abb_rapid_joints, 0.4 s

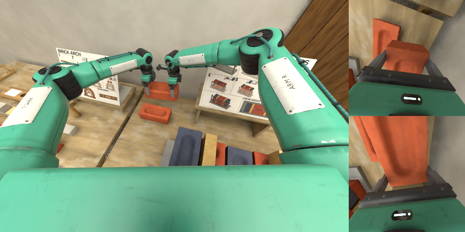R joints 97 4 -123 63 -68 65 -28, 702 -6 191, 0 -1 -100, 99 -17 0, 102. L joints 82 23 -94 66 86 -81 -56, 729 151 189, 0 0 -100, 99 -17 0, 102. Torso joints 655. Base. Head -1 56. Camera 132 0 733, 55 -1 -83, -1 -100 0
T_ROB_R: MoveAbsJ [96.9,3.8,-122.9,62.6,-67.9,65.4,-28.2], vmax, fine, tool0;
T_ROB_R: g_MoveTo 102.4;
T_ROB_L: MoveAbsJ [82.3,22.9,-94.0,65.9,86.1,-80.5,-56.2], vmax, fine, tool0;
T_ROB_L: g_MoveTo 102.5;
Set_torso [655.0];
Set_base [0.0,0.0,0.0];
Set_head [-0.8,55.9];

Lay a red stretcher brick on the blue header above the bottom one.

T_ROB_R: MoveAbsJ [107.9,13.3,-122.5,84.6,-68.2,64.9,-20.0], vmax, fine, tool0;
T_ROB_R: g_MoveTo 92.4;
T_ROB_L: MoveAbsJ [87.5,27.6,-92.1,84.3,87.9,-86.4,-42.2], vmax, fine, tool0;
T_ROB_L: g_MoveTo 92.4;
Set_torso [656.6];
Set_base [0.1,0.2,0.0];
